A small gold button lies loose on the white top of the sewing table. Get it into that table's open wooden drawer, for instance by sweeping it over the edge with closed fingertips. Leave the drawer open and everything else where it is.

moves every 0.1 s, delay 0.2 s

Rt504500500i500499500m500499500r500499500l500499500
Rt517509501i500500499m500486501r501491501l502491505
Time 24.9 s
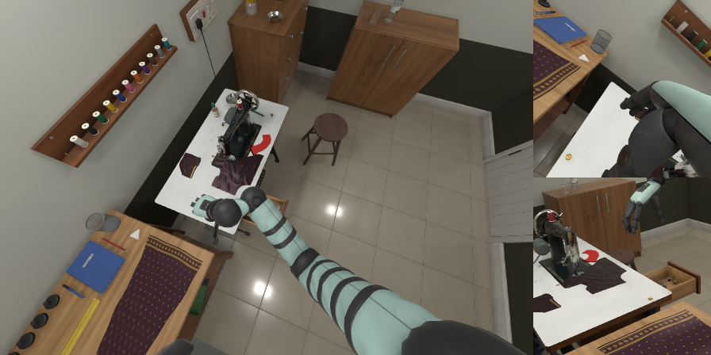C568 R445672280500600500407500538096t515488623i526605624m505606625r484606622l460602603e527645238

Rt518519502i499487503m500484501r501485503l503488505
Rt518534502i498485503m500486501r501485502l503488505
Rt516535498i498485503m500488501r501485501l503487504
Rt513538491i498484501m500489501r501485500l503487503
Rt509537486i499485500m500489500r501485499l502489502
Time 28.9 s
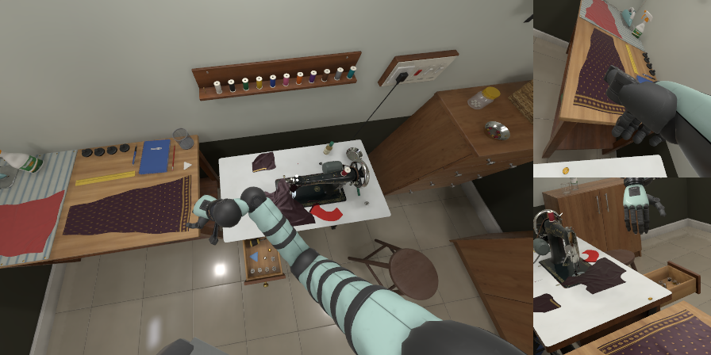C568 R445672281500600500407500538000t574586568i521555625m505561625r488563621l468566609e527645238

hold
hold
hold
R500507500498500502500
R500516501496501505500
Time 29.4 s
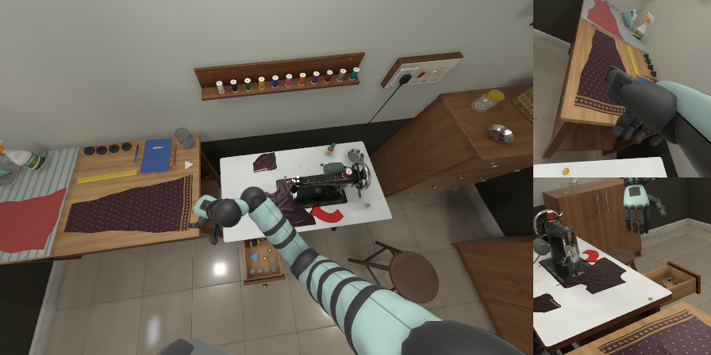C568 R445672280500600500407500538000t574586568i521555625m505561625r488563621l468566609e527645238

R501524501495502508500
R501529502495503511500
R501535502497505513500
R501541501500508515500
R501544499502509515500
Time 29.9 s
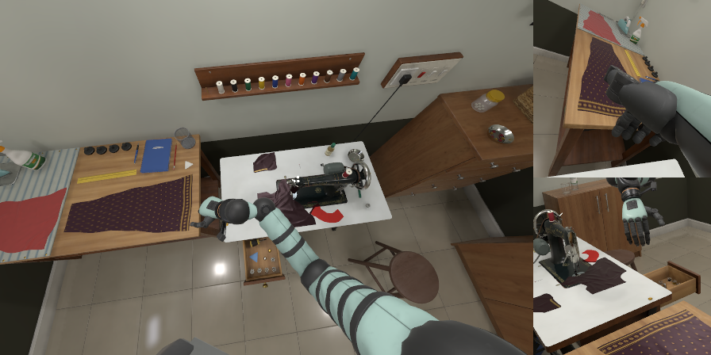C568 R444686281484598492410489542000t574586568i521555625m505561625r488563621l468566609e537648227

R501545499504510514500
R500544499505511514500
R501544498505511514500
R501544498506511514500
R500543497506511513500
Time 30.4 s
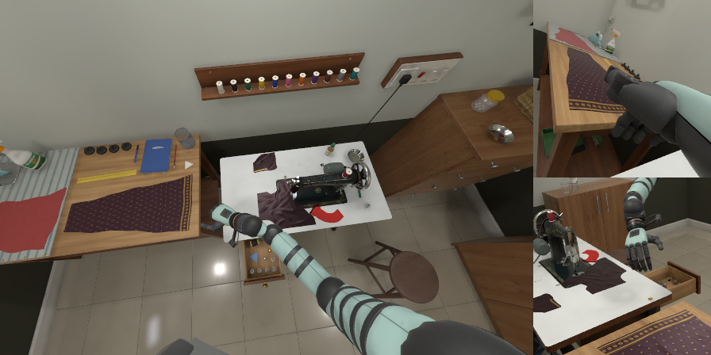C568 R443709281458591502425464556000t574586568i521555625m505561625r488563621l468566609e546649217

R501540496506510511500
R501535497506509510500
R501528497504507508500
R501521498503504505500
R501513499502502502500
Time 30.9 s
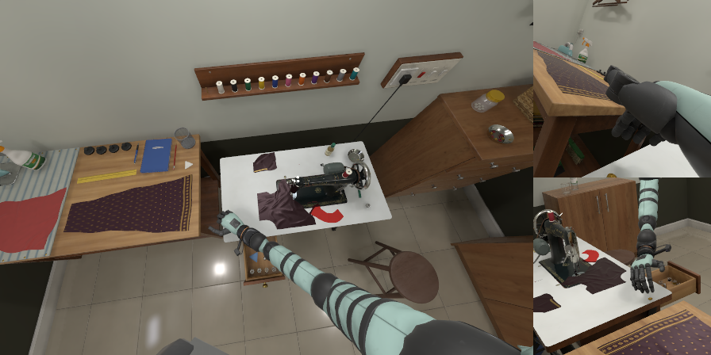C568 R443729279443580520445445563000t574586568i521555625m505561625r488563621l468566609e540649222

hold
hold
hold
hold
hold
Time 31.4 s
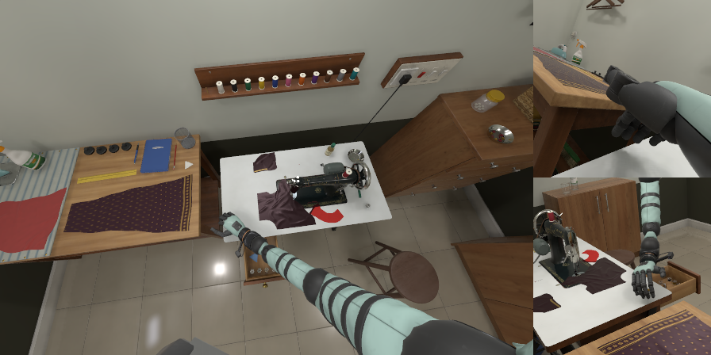C568 R443732279442578522447443562000t574586568i521555625m505561625r488563621l468566609e536649223

hold
R500501500
R501502499500499501500
R503503498
R504504498500498500500
R503504498
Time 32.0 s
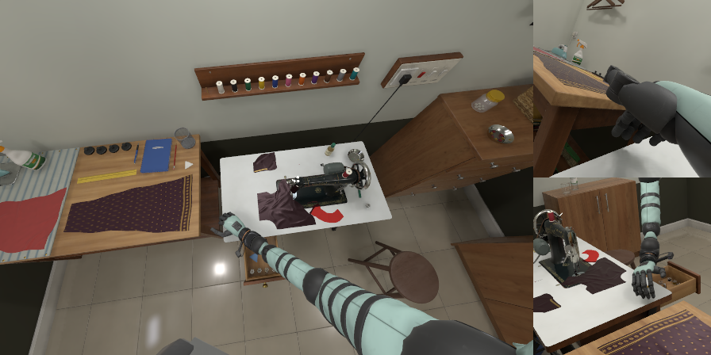C568 R443733279441578522447442562000t574586568i521555625m505561625r488563621l468566609e536648224

R503504499500498500500
R503505498
R503505499500499500500
R501505499
R500505500
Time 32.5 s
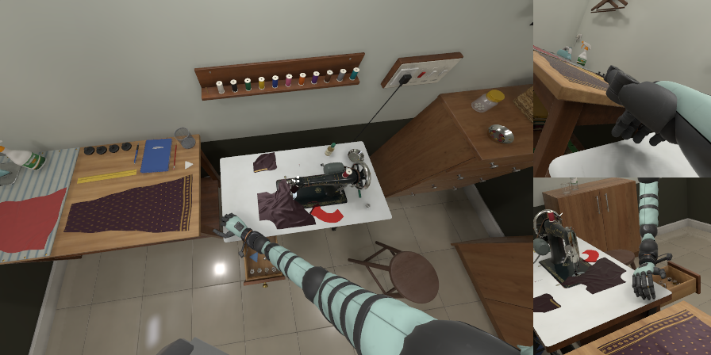C568 R445735278440578520445442560000t574586568i521555625m505561625r488563621l468566609e535648225

R500505500
R500505500
R500506500m500500501
R500500500500500500500r500499501
R501500499499500499500
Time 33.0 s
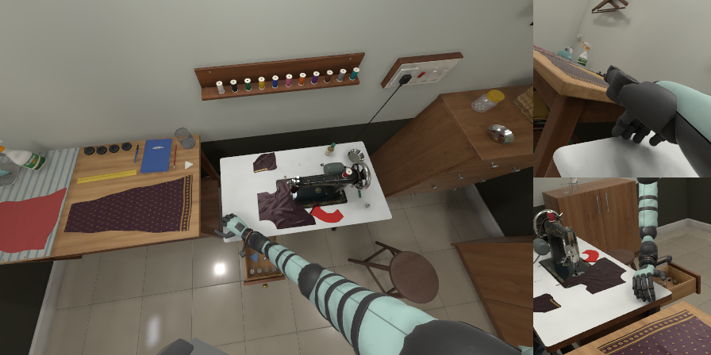C568 R445737278440577520445442560000t574586568i521555625m505561624r488563621l468566609e532648228

Rm500501503
Rm500500501
R500501500r500500499
Rm500500499
R500501500m500500498
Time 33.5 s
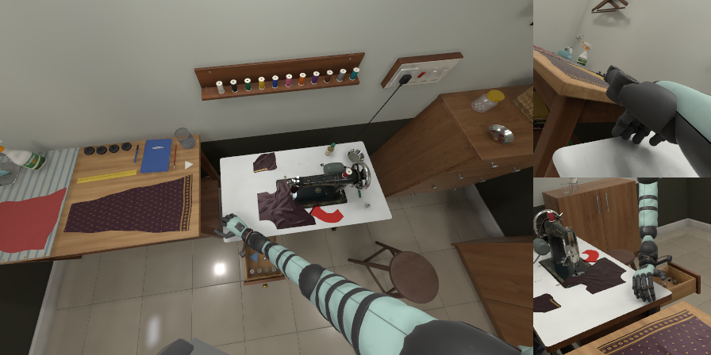C568 R445737278440578520445442560000t574586568i521555625m505561626r488562622l468566609e533648226

R505501497499500499500m500499498
R511500493m500498498r500500501
R519500488m500499500
R523500486m500500501
R521500488
R516500491499501499500r500498499
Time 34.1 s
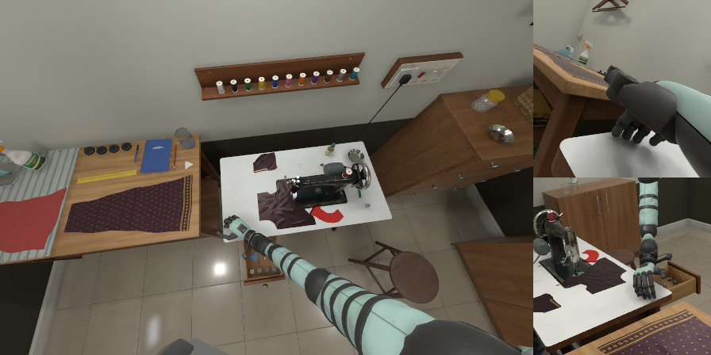C568 R451737274441578519444443560000t574586568i521555625m505560624r488563622l468566609e542649221

R509501494
R504501497500500500500r500497498
hold
Rm500499500
Rr500499500
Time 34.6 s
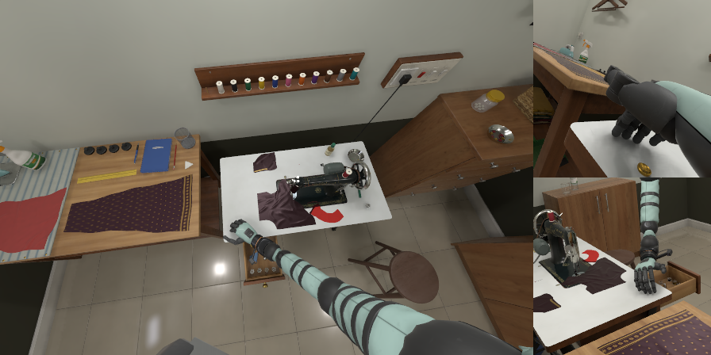C568 R457737270442579519444444561000t574586568i521555625m505561625r488562621l468566609e546649217

R504501497m500498500r500500501
R510501494r500501502
R515501490m500497499r500502502
R517501489499501499500m500496498
R519501487m500496497r500500499
R523501485m500496497r500498498
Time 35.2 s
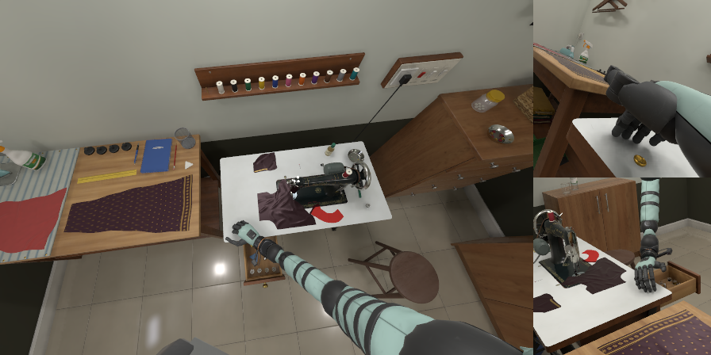C568 R461737268442579519444444561000t574586568i521555625m505562626r488564623l468566609e551649213

R528501482499501499500r500498498
R533500479m500498499
R536500477m500500501
R535500478m500502503
R527501482499500500500m500502503r500500501
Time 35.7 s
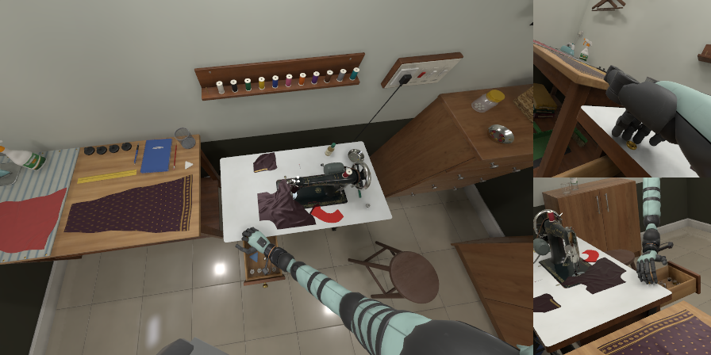C568 R476737258443580519444446563000t574586568i521555625m505559623r488562621l468566609e565646204

R519500488
R510500494500500500500m500500499
R504500498m500500499
hold
hold
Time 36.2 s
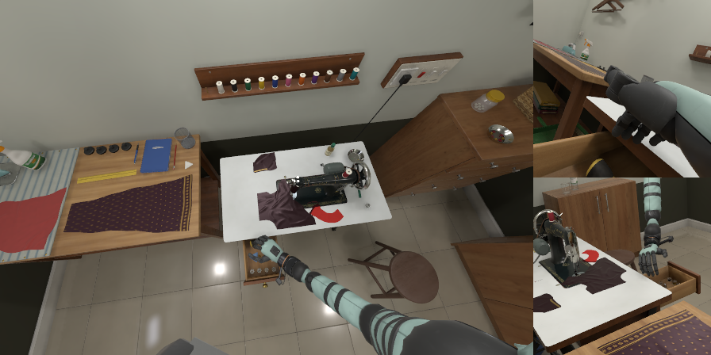C568 R487737250444580519444446563000t574586568i521555625m505561626r488562622l468566609e571643201

hold
hold
R499490498t501497504i501506500m500501500l501497500
R497480495500498500500t502483519i501510500m500504500r500503500l500499500
R495470488500494500500t494468535i501512500m500507499r499507500l499504500
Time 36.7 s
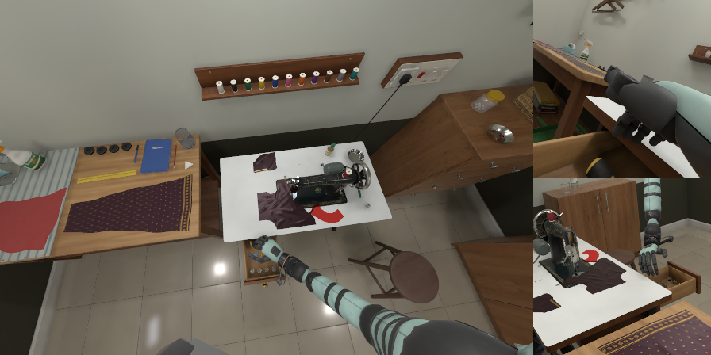C568 R487736250444580519444446563000t574586568i521555625m505561625r488562622l468566609e572643199

R492463482500490500500t474456544i501512500m500510499r499509500l498508500
R490464473500487500500t445451538i501511500m500511500r499510500l498510500
R488468467500484501500t451459522i501511500m500511500r499511500l498511500
R489476464500483501500t467471508i501511500m500511500r499511500l498508500
R492483464500483500500t488480501i501511500m500511500r499512500l498511500
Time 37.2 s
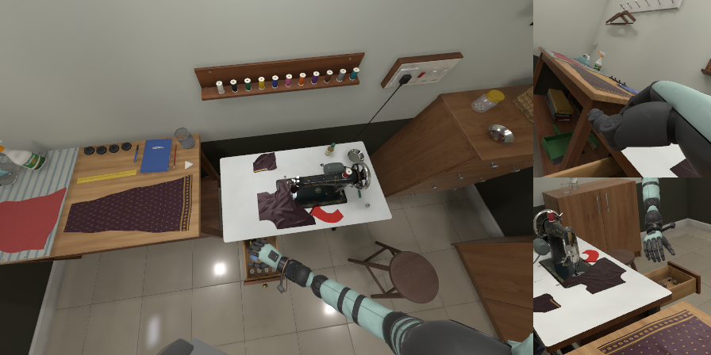C568 R483719240442581509434446553025t540533621i523573625m505573625r487573622l466574609e588636201

R494490465500485500500t493486500i501511500m500511500r499511500l498510500
R497495472500487501500t495488500i501511500m500511500r499511500l498510499
R498498478499490501500t497489500i501511500m500511500r499511500l498508498
R500499486499493500500t499488500i501511500m500511500r499511500l498509496
R500500492t500489499m500511500r499510499l498508497
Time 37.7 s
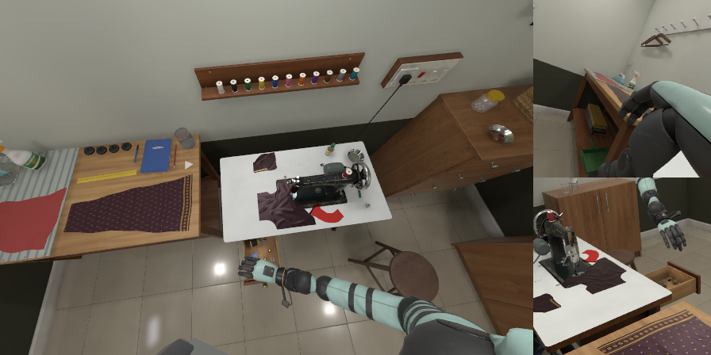C568 R479712222441580493422446532072t516503625i524590625m505590625r485591622l463590609e594634212

R500500496500499500500t500490498i501509499m500511500r499509499l498508496
Rr499507500
hold
Rt500499500i500501500
hold
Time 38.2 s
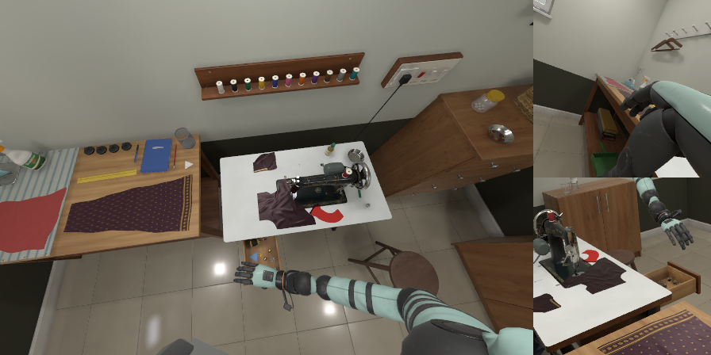C568 R479712219441580490421446529096t515488623i526605624m505606625r484606622l461600604e594634213

hold
hold
hold
hold
hold
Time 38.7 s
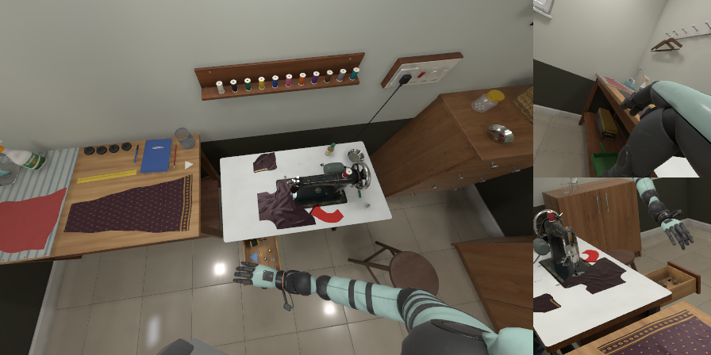C568 R479712219441580490421446529096t515488623i526605624m505606625r484607622l461600604e594634213

hold
hold
hold
hold
hold
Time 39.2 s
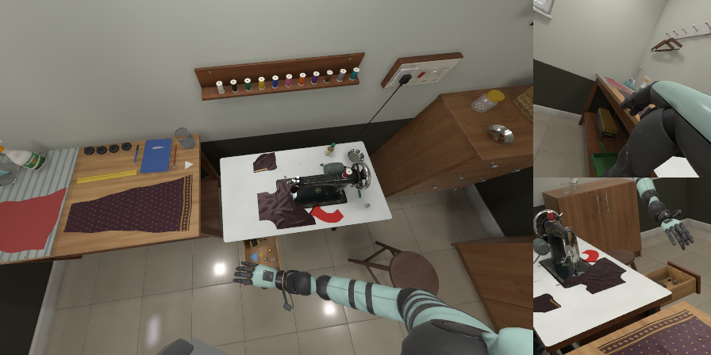C568 R479712219441580490421446529096t515488623i526605624m505606625r484607622l461600604e594634213

done
